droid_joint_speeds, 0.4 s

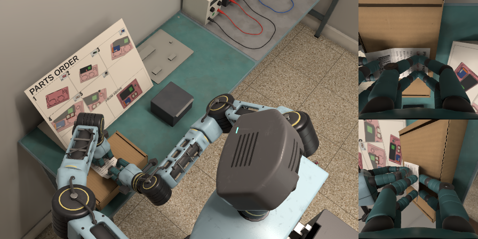R joints 49 16 -96 104 -3 -89 -84, 454 12 92, 77 -2 -63, -63 1 -77, 0, tips 18 -9 130, 19 7 131, -19 9 130, -19 -8 130. L joints 82 3 -111 56 96 -68 -127, 533 13 80, 0 0 -100, 100 -1 0, 0, tips 19 6 130, 19 -4 130, -19 -5 130, -19 5 130. Torso joints 772. Base. Camera 43 306 1247, 28 -43 -86, -77 -64 6

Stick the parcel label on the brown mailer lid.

[0.00, 0.01, 0.07, 0.07, 0.17, -0.05, -0.07, 0.77, 0.000, -0.009, 0.002, 0.000, 0.025, -0.001, 0.000, 0.011, 0.003, 0.000, -0.012, 0.000, 0.00, 0.00, 0.00, 0.01, 0.00, 0.00, 0.01, 1.00, 0.000, 0.000, 0.000, 0.000, 0.000, 0.000, 0.000, 0.000, 0.000, 0.000, -0.003, 0.000, 0.000, 0.000, 0.000, 0.000]
